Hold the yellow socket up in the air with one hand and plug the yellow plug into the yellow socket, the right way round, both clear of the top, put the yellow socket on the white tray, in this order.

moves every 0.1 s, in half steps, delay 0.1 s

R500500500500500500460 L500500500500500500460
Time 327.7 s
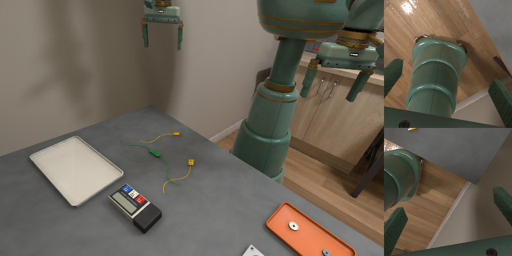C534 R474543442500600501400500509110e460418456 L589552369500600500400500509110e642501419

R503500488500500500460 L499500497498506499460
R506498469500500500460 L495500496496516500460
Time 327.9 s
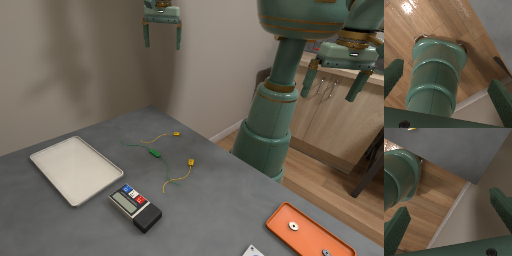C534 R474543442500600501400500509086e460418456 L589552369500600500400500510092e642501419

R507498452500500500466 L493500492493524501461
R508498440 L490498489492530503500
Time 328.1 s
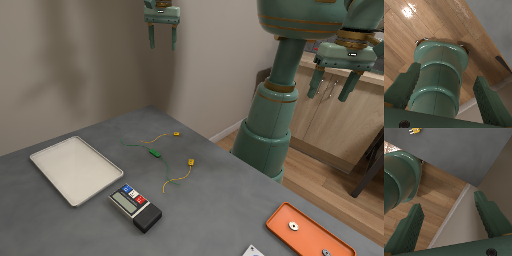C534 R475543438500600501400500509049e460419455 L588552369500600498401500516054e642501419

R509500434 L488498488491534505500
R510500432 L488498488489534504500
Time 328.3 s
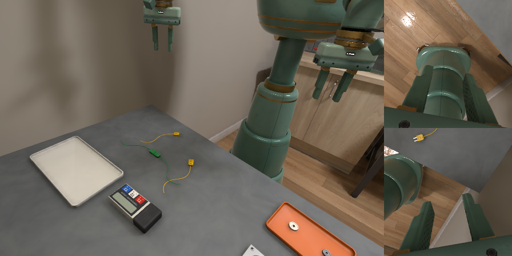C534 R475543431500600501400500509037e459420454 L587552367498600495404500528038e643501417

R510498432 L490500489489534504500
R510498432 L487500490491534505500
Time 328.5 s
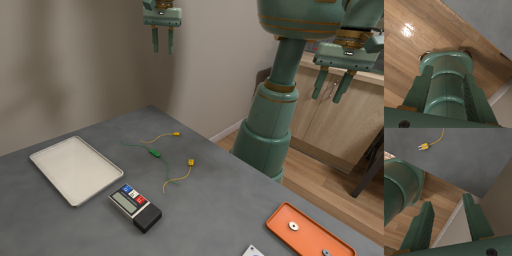C534 R477543424501600501400500509037e459424455 L586552366496600491408500539038e645501416

R511498430 L487500490490534506500
R509500429 L487498490492534507500
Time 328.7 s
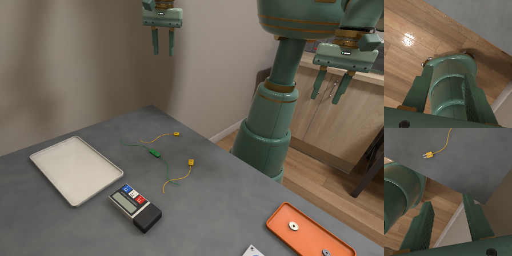C534 R478543417501600501400500509037e459429457 L585552365493599488414500551038e647500414

R508500431 L487498490492536507500
R510500432 L485498489492536507500
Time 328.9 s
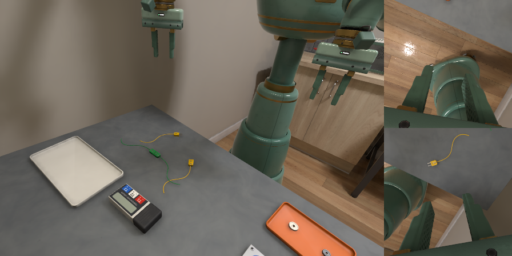C534 R478543410501600501400501509037e459437459 L583552364490599487421500561038e649500412

R510498432 L485498491492534507500
R510498432 L486500491494534508500
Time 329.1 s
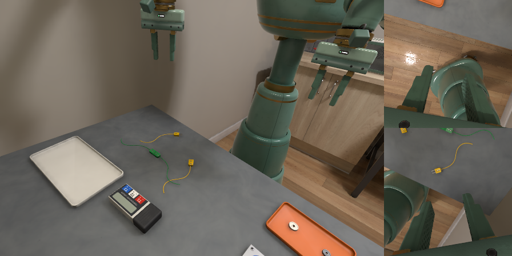C534 R480543403501600501400501509037e461447461 L582552363485598485430500571038e650499411

R508500431 L487498490494534508500
R508500431 L487498490493534510500
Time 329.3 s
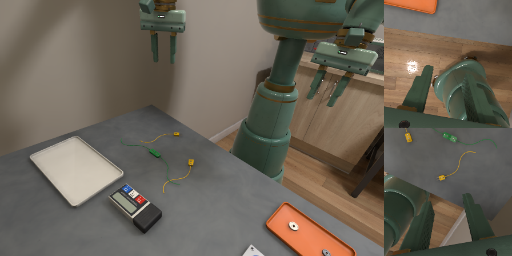C534 R480543395501600501400501509037e463455459 L580552362481597485439500579038e652498409

R510498432 L486498491495534511500
R510498432 L486498491496534509500
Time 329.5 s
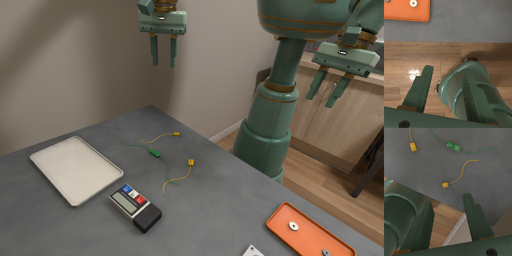C534 R481543388501600501400501509037e466462455 L579551361476596485449500586038e653498408

R510498432 L486498493496534509500
R509500434 L486498493498534510500
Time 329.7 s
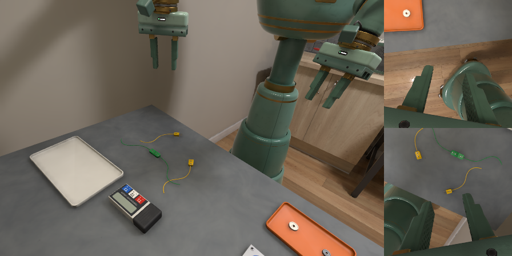C534 R482543381501600501400501509037e469467450 L577551360471595487461500592038e654497406

R509498438 L487498494498532510500
R508498446 L489498495498526510500
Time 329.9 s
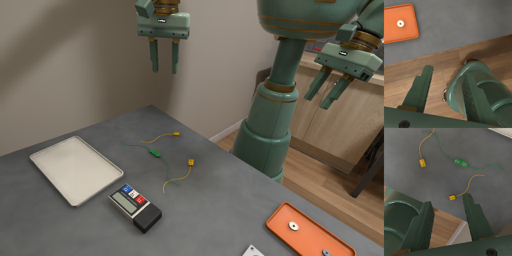C534 R483543374501600501400501509037e472471444 L576551359466594490472500596038e655496404

R504498462 L495498497499518506500
hold
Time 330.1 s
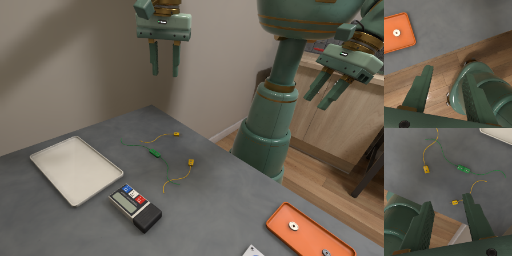C534 R484543368501600501400501509037e475473439 L575551358463593493481500598038e655495403

L499500502
hold
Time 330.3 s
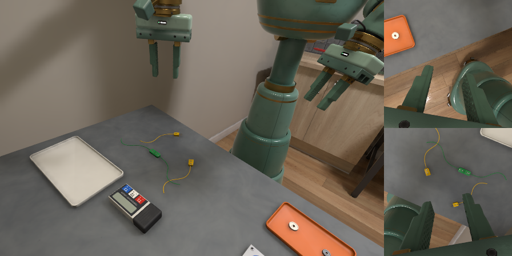C534 R484543367501600501400501509037e476474437 L575551358462592494483500599038e655495402

hold
hold
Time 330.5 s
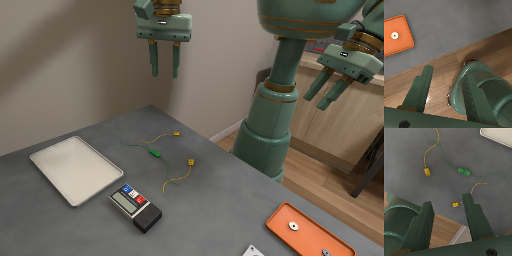C534 R484543368501600501400500509037e476474438 L574551358462592494483500599038e655495402

hold
R500508500e497504501 L500508500e504506495
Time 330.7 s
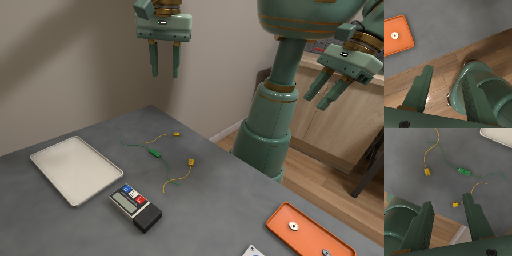C534 R484543367501600501400500509037e476474438 L574551358462592494483500598038e655495402

R500522500e494514499 L499522502e504520495
R500536500e492526498 L502536501e504536497
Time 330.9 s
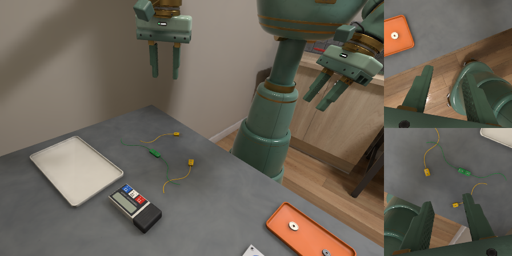C534 R484544368501600501400500509037e475474438 L574553358462592494483500598038e655495402

R500548500e495534497 L500546500e502544501
R502554501e496538498 L500554500e500546500
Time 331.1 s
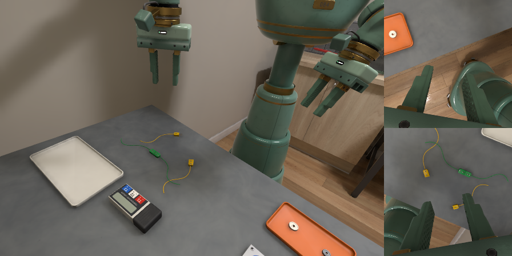C534 R484549367500600501400500509037e475477437 L574557359462592494483500598038e655498402

R501552503e496540498 L500552500e500544500
R499544502e496538498 L500544500e501544498
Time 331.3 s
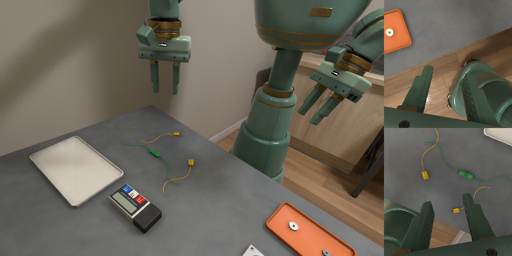C534 R484555368501600501400500509037e474481437 L574563358462592494483500598038e655503402

R500542500e496538498 L500542500e503544499
R500542500e496538498 L502542501e503544499
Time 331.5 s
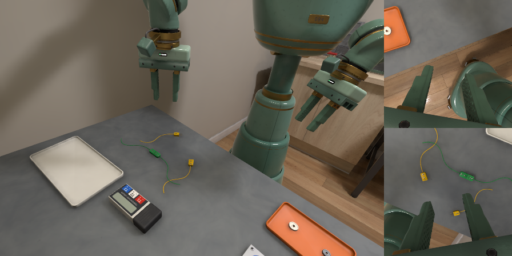C534 R484559368501600501400500509037e474485437 L574568358462592494483500598038e655508402

R500542500e496538498 L502542501e503544499
R500542500e496538498 L500542500e501544498
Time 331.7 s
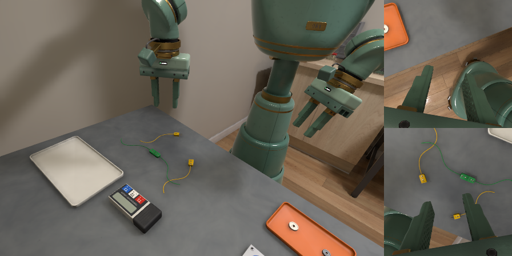C534 R484564368500600501400500509037e474489436 L574572358462592494483500598038e655513401

R502544501e496538498 L500544500e501544498
R502540501e494534499 L500540500e504544497
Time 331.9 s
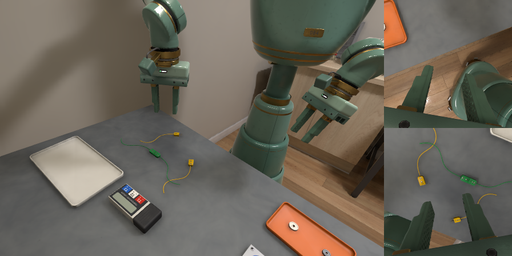C534 R484569368501600501400500509037e473493436 L574577358462592494483500598038e655517401

R500528500e491530500 L500530500e506542496
R500514500e491516500 Le506526496
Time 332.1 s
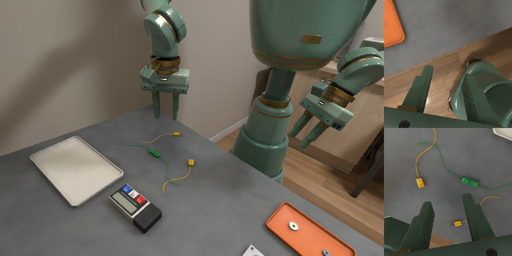C534 R484573368500600501400500509037e473497436 L574581358462592494483500598038e656522401

hold
hold
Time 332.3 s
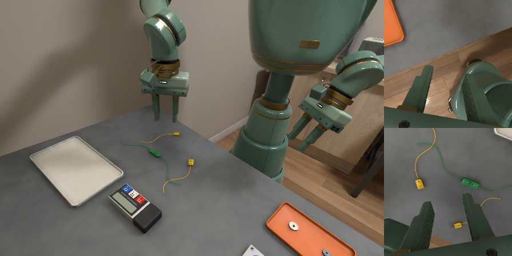C534 R484574367500600500400500509037e472499436 L574582358462592493483500598038e656525400

hold
R500500500
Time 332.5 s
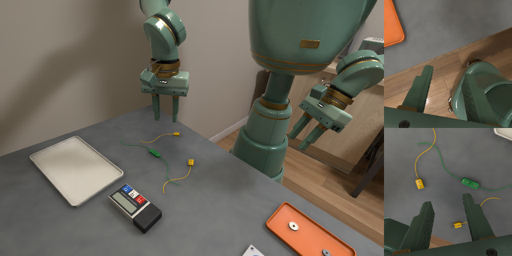C534 R484574368501600500400500509037e472499436 L574582358462592494483500598038e656525400

hold
hold
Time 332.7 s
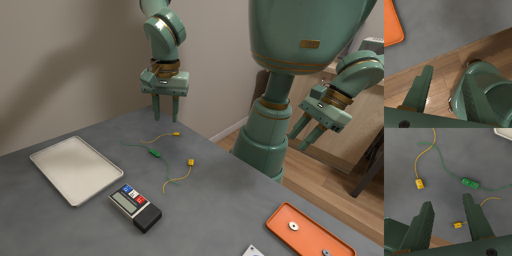C534 R484574367501600501400500509037e472499436 L574582358462592494483500598038e656525400

hold
Re495504502 Le505510498
R502498501
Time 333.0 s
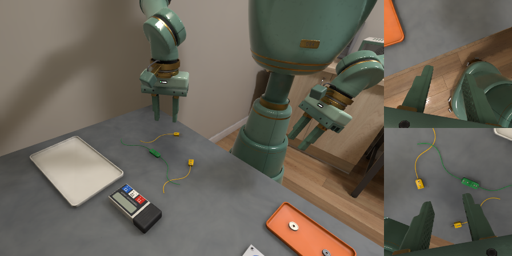C534 R484574367501600501400501509037e472499436 L574582358462592494483500598038e656525400

Re492510503 Le506520496
Re491512505 L500496500e505522494
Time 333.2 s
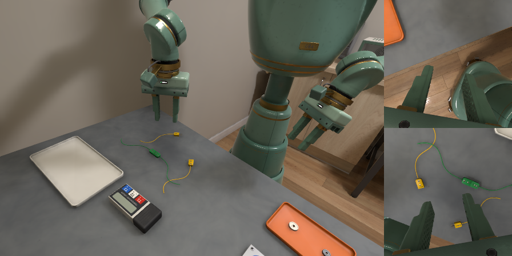C534 R484574367500600501400500509037e471500436 L574582358462592494483500598038e657526400

Re489516504 Le508528493
Re489514504 Le506528492
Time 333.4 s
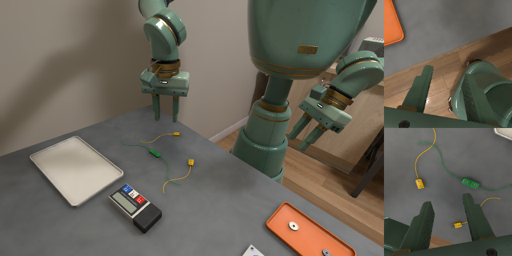C534 R484574367501600500400500509037e470501436 L574582359462592494483500598038e657529399

R499498502e488516503 Le505530489
R499498502500500500500e488518503 Le506532487
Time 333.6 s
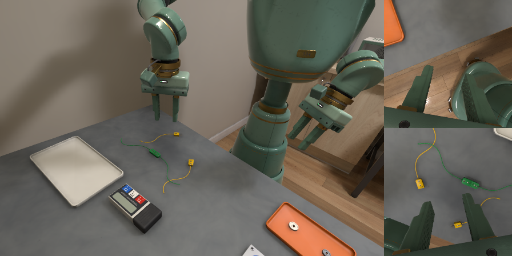C534 R484574367500600500400500509037e469502436 L574582359462592494483500598038e658532399

Re488520501 L500498500e504534486
Re488522501 Le504536486
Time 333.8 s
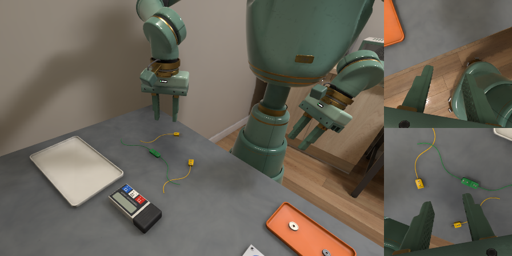C534 R484574368500600500400500509037e468504437 L574582359462592493483500598038e658535397

Re489522499 Le503536484
Re489522499 Le503536484
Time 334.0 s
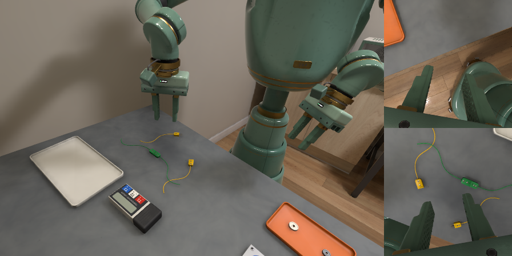C534 R484574368500600500400500509037e467506437 L574582358462592493483500598038e659539396

Re489520499 Le501534483
R502500501e489520499 Le501532483
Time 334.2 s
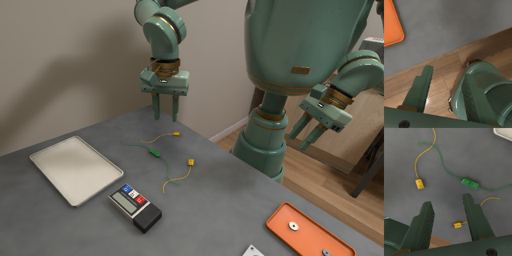C534 R484573367500600500400500509037e465509437 L574582359462592493483500598038e659543394

Re491520500 Le500532480
Re491522500 Le500532480
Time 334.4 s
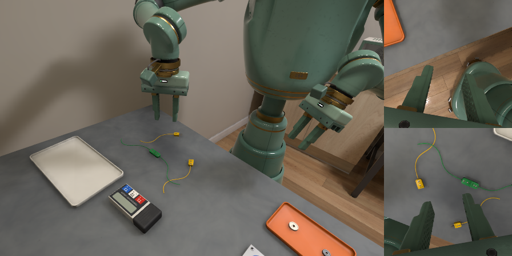C534 R484573367500600500400500509037e464511437 L574582359462592493483500598038e659546392

Re492522498 Le499532479
Re492522498 L500500500e499530478
